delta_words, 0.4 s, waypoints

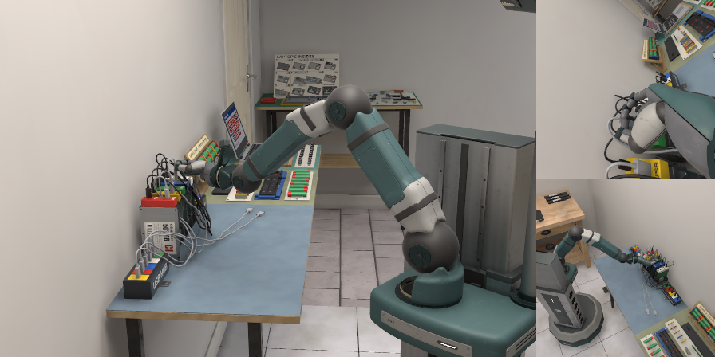R -268 453 1638, -100 -8 3, 1 26 97, 0, tips 18 39 106, 22 52 109, 7 45 64. Base. Camera 681, -1 29 96, 100 2 0

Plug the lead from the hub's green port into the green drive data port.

R left 1 down 2 near 1 tipnear 3 tipright 1t500507496i499493495m500500498 B500500500
